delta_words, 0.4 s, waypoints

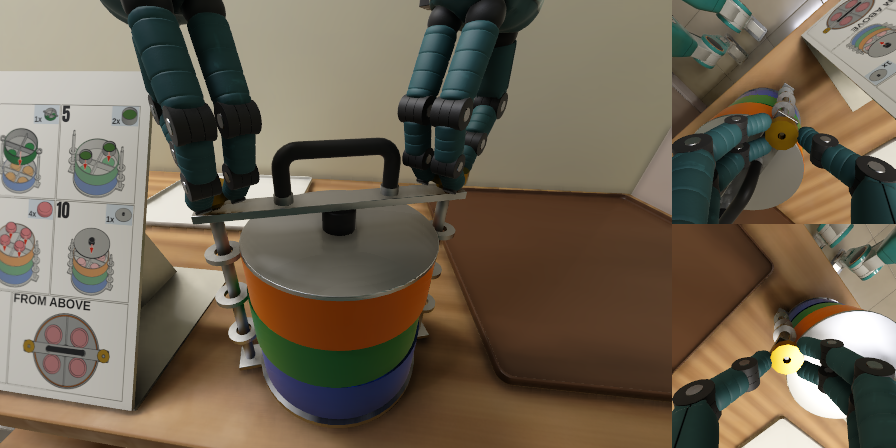R 91 65 208, -3 100 -3, -72 -5 -69, 19, tips 0 -18 145, 12 19 147, -12 18 146. L -88 65 174, 3 100 -3, -65 4 76, 20, tips 0 19 145, 12 -19 146, -12 -18 146. Base. Head -1 30. Camera 260, 0 50 87, 100 0 0

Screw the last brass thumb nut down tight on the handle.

R right 1 down 1 near 3 cw 51 close 15t500509497i500492497m500495498 L right 1 down 1 cw 51 close 15t500493498i500504499m500504499
